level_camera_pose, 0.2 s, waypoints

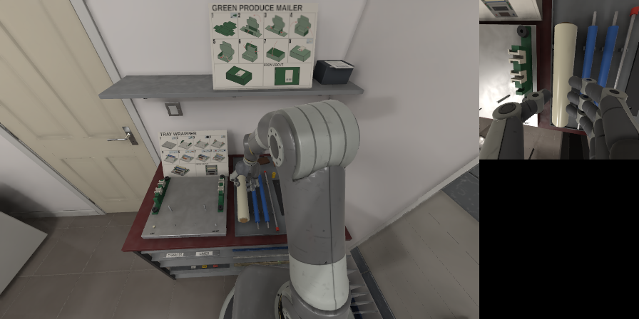R 19 666 512, -15 99 6, 99 15 4, 30, tips 0 -28 176, 30 26 178, 0 26 178, -30 26 178. Base. Camera 816, 0 69 72, 100 0 0
R505666378485599506599515504030t500500500i500500500m500500500r500500500 B500500500

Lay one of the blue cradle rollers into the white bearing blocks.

R522670378487599510599513504031r500501500 B500500501
